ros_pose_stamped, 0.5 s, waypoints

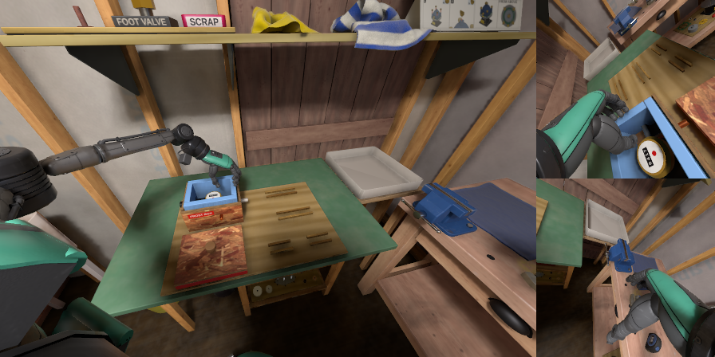R 397 -417 275, 0 0 -100, 100 0 0, 96, tips 15 -12 123, 21 106 124, 4 106 125, -13 107 122, -28 104 102. L 506 363 151, 0 1 -100, -56 83 1, 46, tips 15 -18 124, 21 -80 126, 5 -77 126, -13 -76 121, -27 -78 109. Base. Camera 91 32 571, 73 29 -62, 36 -93 -1
right_pose: {position: {x: 0.3968, y: -0.4167, z: 0.2746}, orientation: {x: -0.707, y: -0.707, z: 0.000, w: 0.001}}
right_gripper: {position: 0.0960}
right_thumb: {thumb_x: 0.0149, thumb_y: -0.0120, thumb_z: 0.1231}
right_index: {index_x: 0.0211, index_y: 0.1057, index_z: 0.1242}
right_middle: {middle_x: 0.0039, middle_y: 0.1063, middle_z: 0.1253}
right_ring: {ring_x: -0.0125, ring_y: 0.1067, ring_z: 0.1216}
right_little: {little_x: -0.0281, little_y: 0.1044, little_z: 0.1022}
left_pose: {position: {x: 0.5058, y: 0.3635, z: 0.1511}, orientation: {x: -0.292, y: 0.956, z: 0.004, w: 0.000}}
left_gripper: {position: 0.0456}
left_thumb: {thumb_x: 0.0148, thumb_y: -0.0182, thumb_z: 0.1245}
left_index: {index_x: 0.0208, index_y: -0.0801, index_z: 0.1256}
left_middle: {middle_x: 0.0045, middle_y: -0.0775, middle_z: 0.1257}
left_ring: {ring_x: -0.0125, ring_y: -0.0761, ring_z: 0.1214}
left_little: {little_x: -0.0271, little_y: -0.0783, little_z: 0.1090}
base: {forward: 0.0000, left: 0.0000, turn_left: 0.000}

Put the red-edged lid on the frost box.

right_pose: {position: {x: 0.3973, y: -0.4167, z: 0.2746}, orientation: {x: -0.707, y: -0.707, z: 0.000, w: 0.001}}
left_pose: {position: {x: 0.4383, y: 0.3476, z: 0.1672}, orientation: {x: -0.290, y: 0.957, z: 0.007, w: -0.001}}
left_gripper: {position: 0.0524}
left_thumb: {thumb_x: 0.0148, thumb_y: -0.0141, thumb_z: 0.1247}
left_index: {index_x: 0.0212, index_y: -0.0816, index_z: 0.1256}
left_middle: {middle_x: 0.0045, middle_y: -0.0815, middle_z: 0.1258}
left_ring: {ring_x: -0.0125, ring_y: -0.0811, ring_z: 0.1213}
left_little: {little_x: -0.0271, little_y: -0.0826, little_z: 0.1093}
base: {forward: 0.0000, left: 0.0001, turn_left: 0.000}
